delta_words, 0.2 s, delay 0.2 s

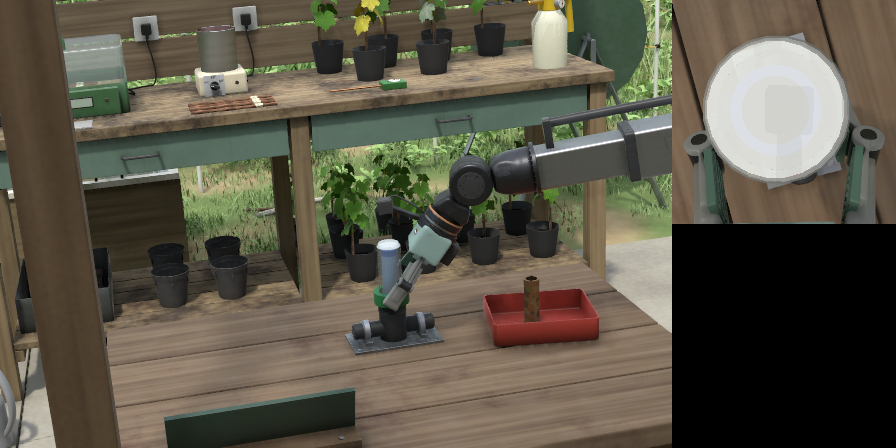R 45 688 1707, -58 81 2, 4 0 100, 57. Base. Camera 770, -2 31 95, 100 7 0

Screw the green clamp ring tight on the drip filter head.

R left 1 down 2 near 3 cw 43 close 10 B500500500
